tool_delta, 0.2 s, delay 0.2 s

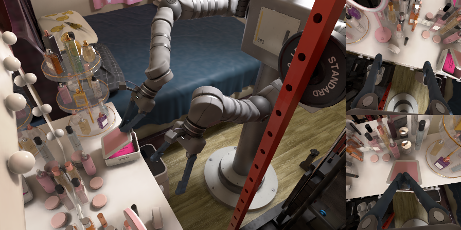R -193 650 607, -56 77 -29, -46 0 89, 0. L -25 624 393, -44 85 -30, -56 0 83, 124. Camera 787, -1 69 72, 100 1 0

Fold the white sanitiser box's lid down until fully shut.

R443496537500494500500 L500500500
